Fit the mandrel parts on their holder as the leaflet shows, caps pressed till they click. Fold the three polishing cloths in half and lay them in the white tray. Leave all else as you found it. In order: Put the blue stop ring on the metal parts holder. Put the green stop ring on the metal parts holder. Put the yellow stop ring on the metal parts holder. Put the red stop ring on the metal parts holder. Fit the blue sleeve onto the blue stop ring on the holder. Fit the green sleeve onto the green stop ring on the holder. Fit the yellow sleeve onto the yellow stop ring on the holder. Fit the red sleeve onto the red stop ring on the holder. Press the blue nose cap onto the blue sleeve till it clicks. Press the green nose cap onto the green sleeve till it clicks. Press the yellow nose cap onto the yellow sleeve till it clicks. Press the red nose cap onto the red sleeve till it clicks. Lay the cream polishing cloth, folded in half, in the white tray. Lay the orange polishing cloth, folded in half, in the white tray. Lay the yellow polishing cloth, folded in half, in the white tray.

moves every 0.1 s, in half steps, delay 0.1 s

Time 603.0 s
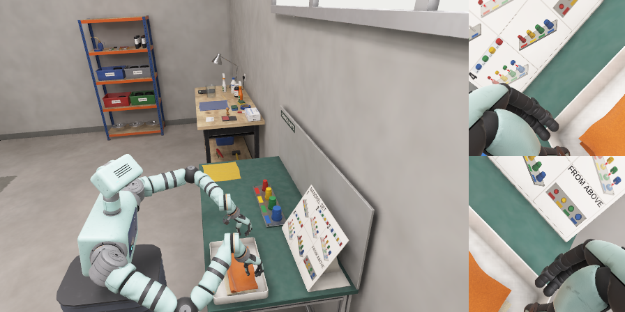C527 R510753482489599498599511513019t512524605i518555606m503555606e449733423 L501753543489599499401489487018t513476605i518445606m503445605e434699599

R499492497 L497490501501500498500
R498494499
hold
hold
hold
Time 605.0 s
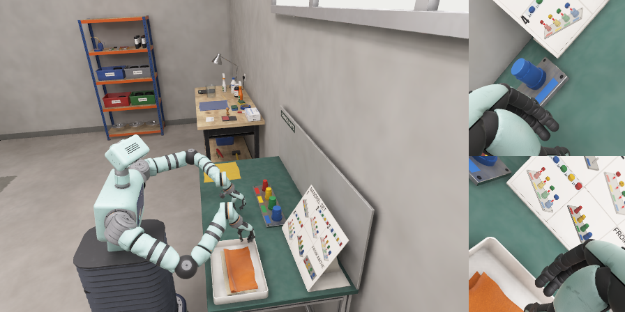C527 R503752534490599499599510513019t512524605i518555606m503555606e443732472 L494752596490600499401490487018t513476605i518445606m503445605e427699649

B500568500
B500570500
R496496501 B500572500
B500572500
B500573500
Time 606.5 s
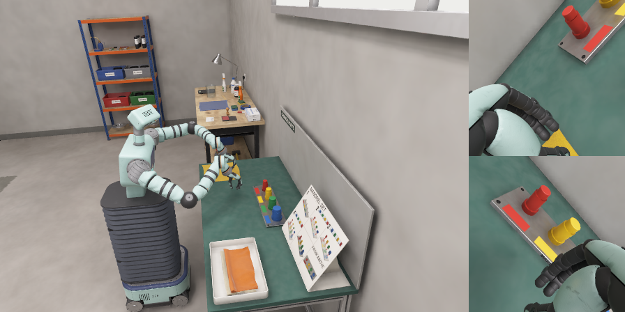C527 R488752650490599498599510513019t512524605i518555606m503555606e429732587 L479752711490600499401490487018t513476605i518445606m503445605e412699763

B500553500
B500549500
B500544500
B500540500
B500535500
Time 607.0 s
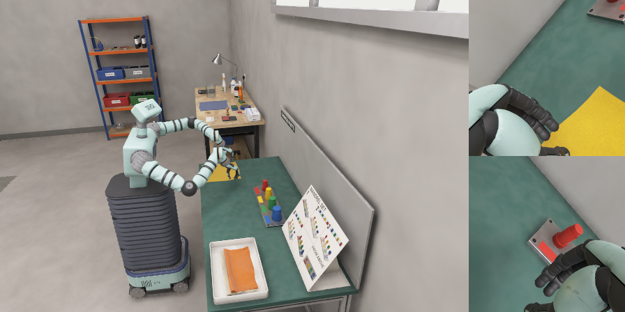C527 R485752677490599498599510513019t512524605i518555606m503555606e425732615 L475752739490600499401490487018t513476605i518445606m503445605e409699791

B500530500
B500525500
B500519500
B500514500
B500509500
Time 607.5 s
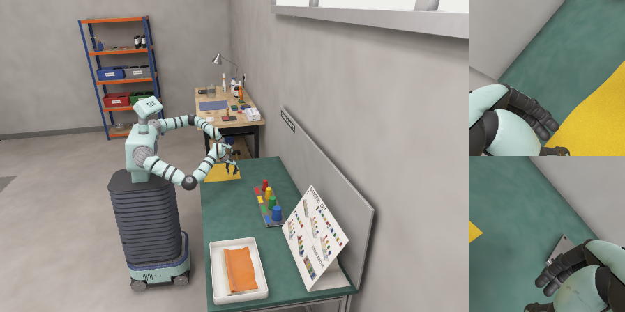C527 R483752691490599498599510513019t512524605i518555606m503555606e423732630 L473752753490600499401490487018t513476605i518445606m503445605e407699807

hold
hold
hold
hold
hold
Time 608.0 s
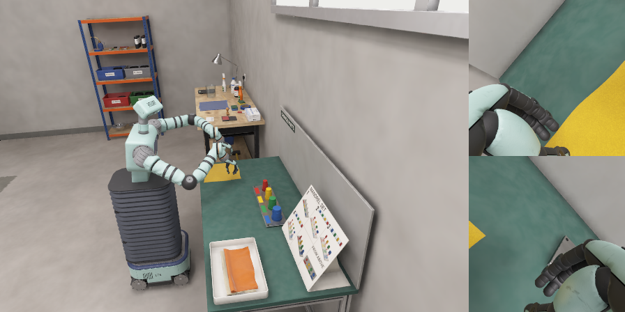C527 R483752691490599499599510513019t512524605i518555606m503555606e423732633 L473752753490600499401490487018t513476605i518445606m503445605e406699809

hold
R498500506t500495500i500505500m500505500
R498504512501500498500t500489500i500511500m500511500
R498506518t500484500i500516500m500516500
R498510525501500498500t500483500i500516500m500516500
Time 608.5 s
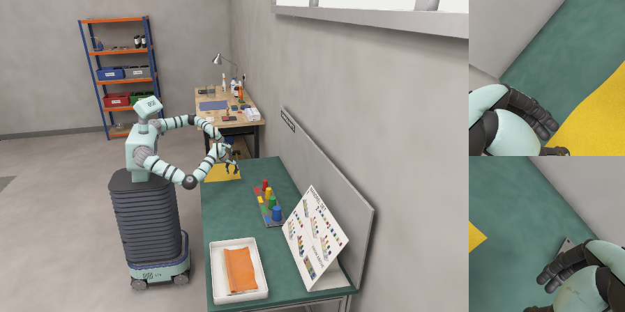C527 R483753693491600499599509513032t512517605i518562606m503562606e423732633 L473752754490600499401490487018t513476605i518445606m503445605e406699809

R498514531501500496500
R498514533m500506499
R499516535499500496500
R499516535
R499514535501500496500
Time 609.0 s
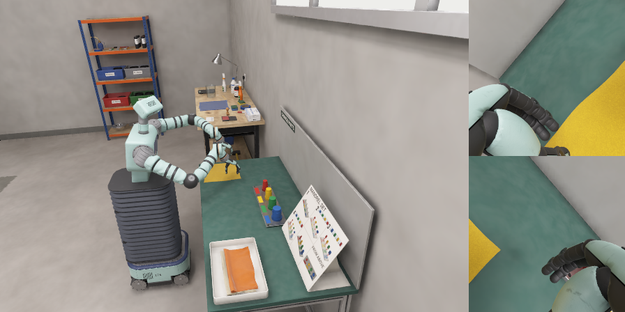C527 R483758702493600499599507513060t512503605i518575606m503576605e423734639 L473752754490600499401490487018t513476605i518445606m503445605e406699809

R499516535501500496500
R500516534501500496500
R497516535501500496500
R498516533502500494500
R500518532502500494500
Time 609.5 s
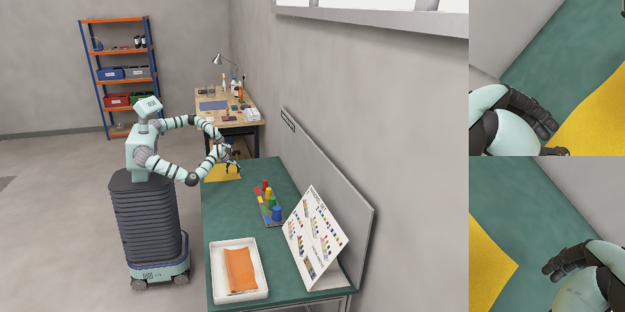C527 R484763712496600499599504513060t512503605i518575606m503576605e423736647 L473752754490600499401490487018t513476605i518445606m503445605e406699809

R498522531501500496500
R499524529501500496500
R498526525499500496500
R498528520500500494500
R498528514
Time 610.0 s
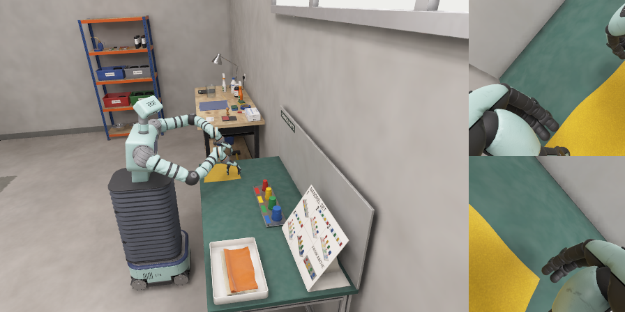C527 R485770720500600499599500513060t512503605i518575606m503576605e422738653 L473752754490600499401490487018t513476605i518445606m503445605e406699809

R498526506
R497518501
R498512499
R498504499
hold
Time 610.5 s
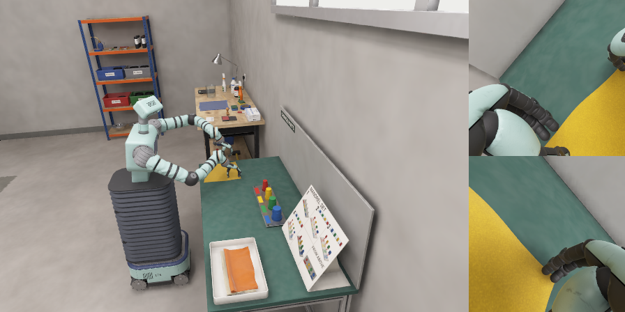C527 R485777722502600500599499513060t512503605i518575606m503576605e421740655 L473752754490600499401490487018t513476605i518445606m503445605e406699809

hold
R496498499
R496502499
R498504499
R498506499
R499506497
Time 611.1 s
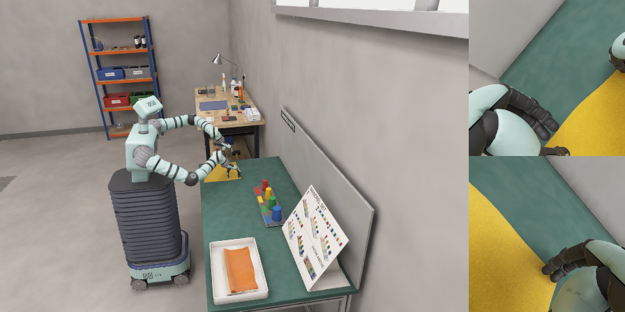C527 R485778722502600500599498513061t512503605i518575606m503576605e421740655 L473752754490600499401490487018t513476605i518445606m503445605e406699809

R499506497t501502500i500499500m500499500
Rt501507500i500496500m500497500
Rt501510500i500494500m500496500
Rm500496500
R499504497t501508500i500496500
Rt501506500
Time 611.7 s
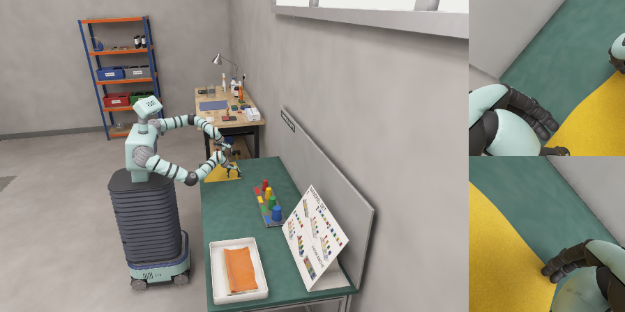C527 R485778722501600500599499513057t512503604i518572606m503573605e421740656 L473752754490600499401490487018t513476605i518445606m503445605e406699809

Rt501505500i500498500
Rt501504500i500499500
hold
Rt501504500
Rt501511500i500494500m500496500
Rt502523498i500487499m500492499
Rt503536494i499479497m500488498
Rt503537492i499478496m500487498
Rt503533490i500480495m500487498
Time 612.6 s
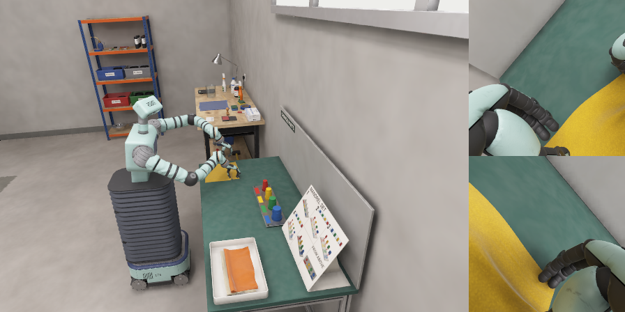C527 R484778722501600500599499513027t513522603i517558604m503564604e421740655 L473752754490600499401490487018t513476605i518445606m503445605e406699809

Rt502519492i500483495m500487498
Rt501510496i500486495m500488498
Rt501510496i499485495m501490498
hold
Rt500507497i500487496m501495499
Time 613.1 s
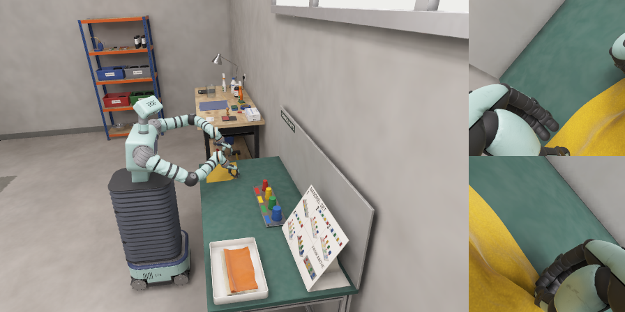C527 R485778722502600500599498513000t515541598i517550603m504550602e421740655 L473752754490600499401490487018t513476605i518445606m503445605e406699809

Rt500502500i500490497m500496500
Rt499500501i500492498
Rt499501501
Rt499500501i500493498m500497500
hold
Rt499501500i500492497m500496499
Rt499502500i500491497
R496504499
Rt499503499
R496504499m500496499
hold
Ri499491497
hold
Rt499504499
R496502499i500491497
Rm501496499 L495494503498500499500
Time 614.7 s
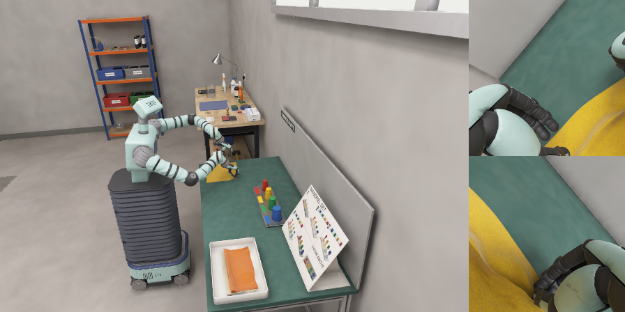C527 R485778722502600500599498513000t515539600i517548605m503547604e421740655 L473752754490600499401490487018t513476605i518445606m503445605e406699809

R494500498i500490497 L494492506497500497500
R494494498t500505498 L490488511497500497500
R496492499m500495498 L487486515495500496500
R496488501 L486484517493500496500
R494484500499500502500t500507498i499493497 L486484518493500496500
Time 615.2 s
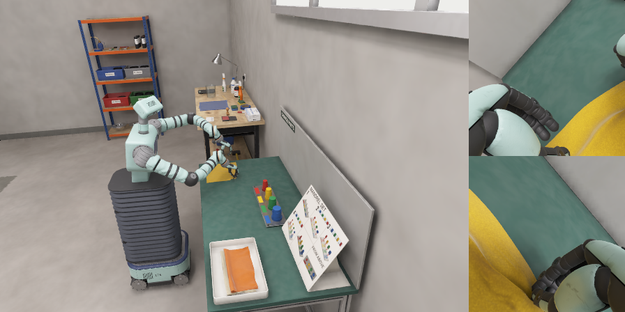C527 R485777722502600500599498513000t515538601i518545604m504547605e421740655 L472750756493600496401492487018t513476605i518445606m503445605e404698813

R494482498 L483484520493500496500
R497482497i499494497m501496498 L484482518491500495500
R497482497i499492497m501495498 L486482518491500495500
R496484499t500507497 L486484518493498496500
R496484499501500503500 L485484520493498496500
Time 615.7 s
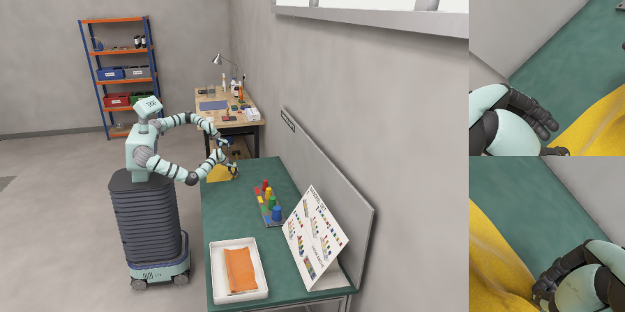C527 R484773722501600500599499513000t514539602i517545604m504546605e421739655 L468746761497599488401496488018t513476605i518445606m503445605e397697821

R496484499t500508497 L484482518493500496500
R496486499 L486484517493500496500
R496488499 L489488513495500496500
R497490497m500494497 L491490510495500496500
R499492497i500490496 L492492506
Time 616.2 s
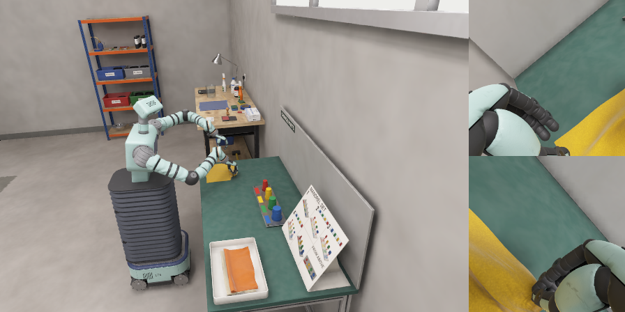C527 R483770722500600500599500513000t514539602i517545605m504546605e422739655 L465742766502598482401499487018t513476605i518445606m503445605e391696827

R499494497
hold
hold
hold
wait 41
R496488499 L498492499498500499500t500504500i500496500m500496500
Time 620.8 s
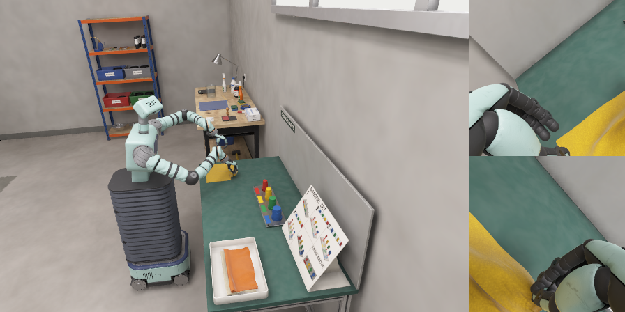C527 R483769722500600500599500513000t514539602i519544605m503545605e422738655 L465742767503598481401500487018t513476605i518445606m503445605e389696828

R494478498 L497490501494500498500t500509500i500491500m500491500
R494468498 L495486503492500498500i500492500
R492460499 L495482503492500499500
R492452499 L495480503490500499500
R492446499 L495480503486500498500
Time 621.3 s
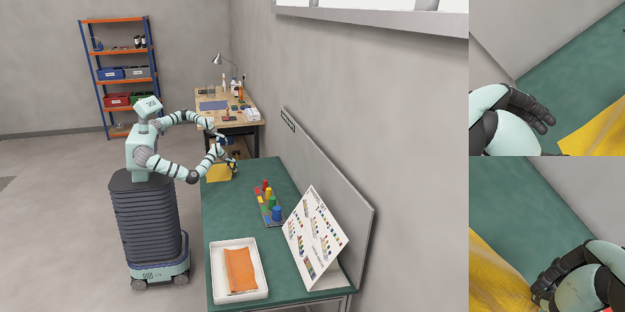C527 R482762722500600500599500513000t514539602i519544605m503545605e423737655 L464739768503597474401500487035t513485605i518437606m503437605e387696830

R490446499 L494480504486500498500
R490446499e513476504 L494478504486500498500
R490446499 L493478502486500498500
R490444497 L493478502486500498500
R490444497 L495478503488500498500
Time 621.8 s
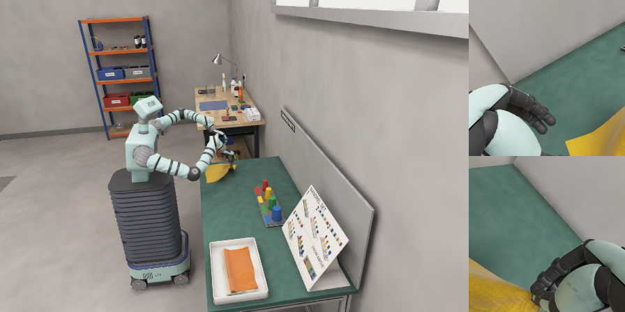C527 R480748722500600500599500513000t514539602i519544605m503545605e425732656 L463734769505592462401500487036t513485605i518437606m503436605e382695833

R489446496500498500500 L495480503488500498500
R489446494500494500500 L496480499486500498500
R490446492500490500500 L495480496486500498500
R488446492502486501500 L495480496486500498500
R486448491502486501500 L496480494486500498500
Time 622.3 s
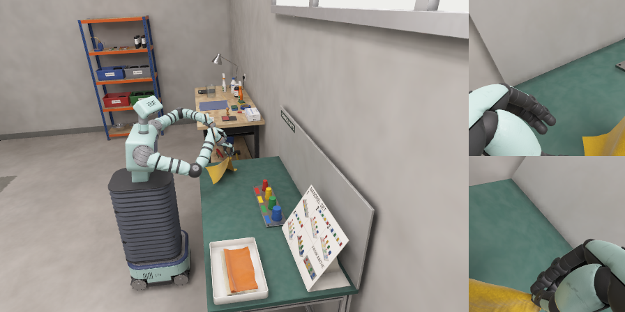C527 R478734721500600500598500519000t514539602i519544605m503545605e428727657 L462729769507587450401500487036t513485605i518437606m503436605e379694835

R487446489502486501500 L498484493488502498500
R487446489502488501500 L498486493487504500500
R487446489501488503500 L498488493487506500500
R486446491502486501500 L498490493489508501500
R486446491502486501500 L498490493489508501500
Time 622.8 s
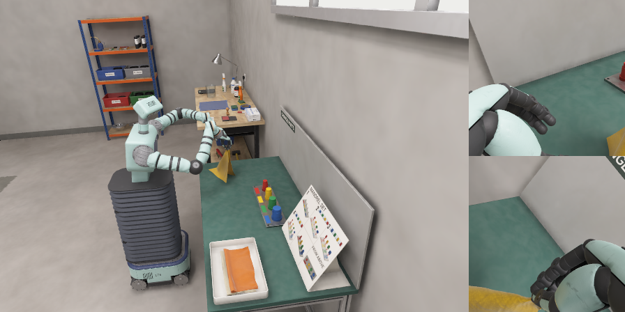C527 R475720719499600502595500531000t514539602i519544605m503545605e430720655 L462725768505580440400499490036t513485605i518437606m503436605e377695836

R487446489502488501500 L499490491489508501500
R487448489502488501500 L499490491489508501500
R487448489502488501500 L499490491489508501500
R485446489502486501500 L499492491489508501500
R485446489501486503500e504472501 L499492489489508501500
